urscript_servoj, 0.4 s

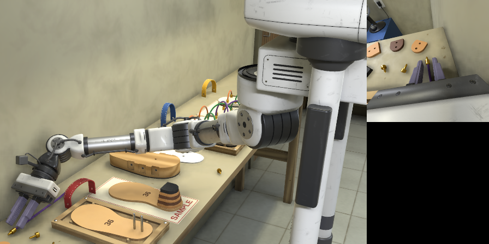R joints 39 63 -85 78 -66 61 -69, 809 202 23, -3 83 -56, 100 4 1, 24. Torso joints 669. Base. Camera 20 824 659, 42 -83 -37, -89 -45 0
servoj([0.6881, 1.1020, -1.4798, 1.3635, -1.1605, 1.0596, -1.2117])
rq_move(200)
set_torso([0.669])
set_base([0.000, 0.000, 0.0000])

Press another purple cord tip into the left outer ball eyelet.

servoj([0.6814, 1.0917, -1.4850, 1.3561, -1.1661, 1.0508, -1.2183])
set_base([0.000, 0.000, -0.0001])
